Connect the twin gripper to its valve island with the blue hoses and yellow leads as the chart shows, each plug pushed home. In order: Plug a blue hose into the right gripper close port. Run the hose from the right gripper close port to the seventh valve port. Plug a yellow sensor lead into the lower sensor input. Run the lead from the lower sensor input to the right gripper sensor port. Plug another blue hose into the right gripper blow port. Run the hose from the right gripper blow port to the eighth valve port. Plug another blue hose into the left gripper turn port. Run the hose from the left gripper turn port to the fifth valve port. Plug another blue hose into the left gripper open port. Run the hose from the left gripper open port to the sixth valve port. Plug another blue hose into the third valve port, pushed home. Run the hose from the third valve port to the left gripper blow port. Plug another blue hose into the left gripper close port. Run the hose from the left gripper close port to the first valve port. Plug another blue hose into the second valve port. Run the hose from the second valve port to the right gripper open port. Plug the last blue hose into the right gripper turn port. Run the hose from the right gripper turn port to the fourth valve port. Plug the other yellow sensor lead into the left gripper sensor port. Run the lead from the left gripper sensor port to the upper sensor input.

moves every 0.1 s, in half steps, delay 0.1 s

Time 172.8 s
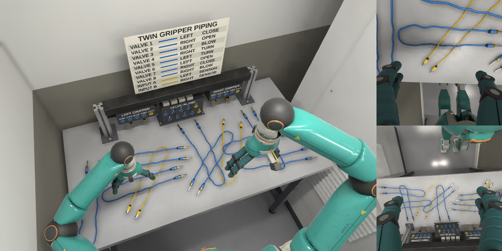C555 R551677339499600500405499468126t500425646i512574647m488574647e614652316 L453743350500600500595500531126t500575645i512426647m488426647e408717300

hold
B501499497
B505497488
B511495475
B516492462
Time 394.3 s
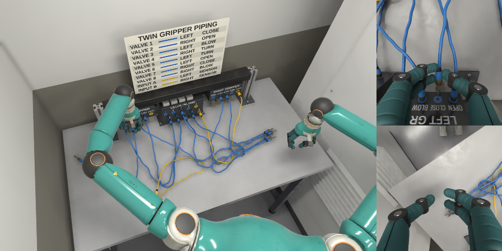C555 R616735391500600500401500515015t500484646i512516646m488516647e668683337 L442752419500600499405500470006t500512645i512490646m488488646e432695345

L496504512500502500500
L496504508
L496504508
L497504510
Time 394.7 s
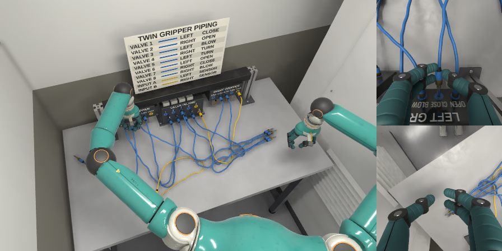C555 R616735391500600500401500515015t500484646i512516646m488516647e668683337 L441753421500600499404500472006t500512645i512490646m488488646e434696348

hold
L500500503
hold
hold
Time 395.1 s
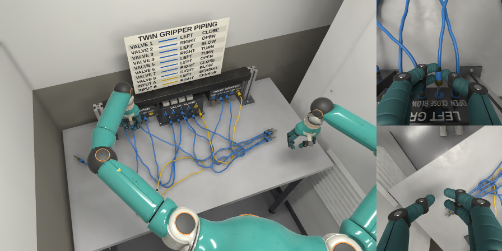C555 R616735391500600500401500515015t500484646i512516646m488516647e668683337 L441753422500600499404500472005t500512645i512490646m488488646e435696349

L498500504
L497500510
L496500512
L496500512
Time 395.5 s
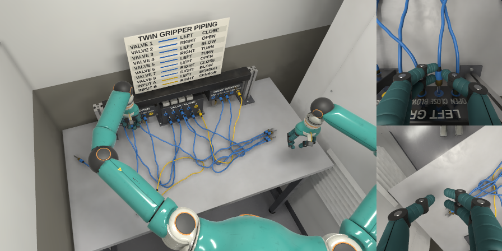C555 R616735391500600500401500515015t500484646i512516646m488516647e668683337 L440753423500600498404500472005t500512645i512490646m488488646e436697350

L495500513
L493500515
L495502513
hold
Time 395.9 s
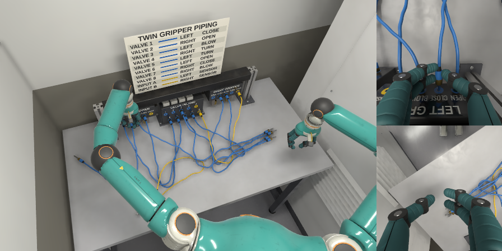C555 R616735391500600500401500515015t500484646i512516646m488516647e668683337 L440753425500600498404500472005t500512645i512490646m488488646e437697352

hold
L497502510
L495502513t500478489i500516493m500517493
L492504520t500474485i500520490m500521490
L490504524t500474485m500522490
